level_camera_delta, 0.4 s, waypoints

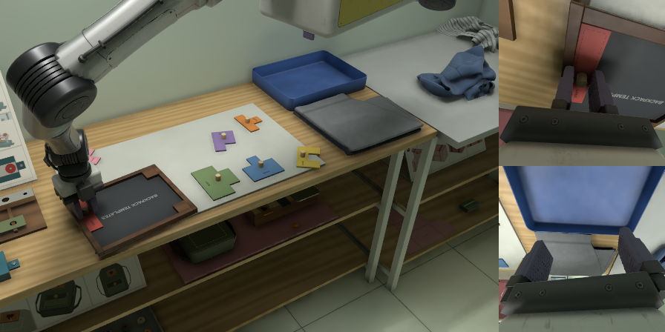R 226 615 1527, 0 100 0, 71 0 70, 94. L -378 790 881, 0 100 1, 77 0 64, 24. Base. Camera 826, 0 60 80, 100 -1 0

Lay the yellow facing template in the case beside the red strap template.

L504480501500500500512 B500500500
